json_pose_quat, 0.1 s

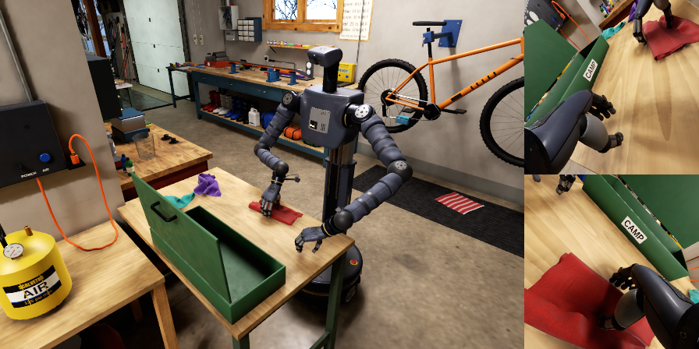R 451 0 20, 0 0 -100, 97 22 0, 70, tips 15 4 124, 21 90 126, 4 89 126, -13 90 122, -27 88 109. L 550 310 33, 7 -12 -99, -50 85 -14, 38, tips 15 -20 124, 21 -73 125, 4 -73 125, -13 -74 121, -28 -76 110. Base. Camera 1371 953 926, -59 -66 -46, -74 68 -2
{"right": {"position": [0.451, 0.000, 0.020], "rotation": [0.002, 0.623, 0.783, 0.000], "gripper": 0.070, "thumb": [0.015, 0.004, 0.124], "index": [0.021, 0.090, 0.126], "middle": [0.004, 0.089, 0.126], "ring": [-0.013, 0.090, 0.122], "little": [-0.027, 0.088, 0.109]}, "left": {"position": [0.550, 0.310, 0.033], "rotation": [0.018, -0.263, 0.962, -0.068], "gripper": 0.038, "thumb": [0.015, -0.020, 0.124], "index": [0.021, -0.073, 0.125], "middle": [0.004, -0.073, 0.125], "ring": [-0.013, -0.074, 0.121], "little": [-0.028, -0.076, 0.110]}, "base": [0.000, 0.000, 0.000]}

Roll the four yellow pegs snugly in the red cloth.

{"right": {"position": [0.451, 0.000, 0.018], "gripper": 0.071, "little": [-0.028, 0.092, 0.108]}, "left": {"index": [0.021, -0.074, 0.125]}}
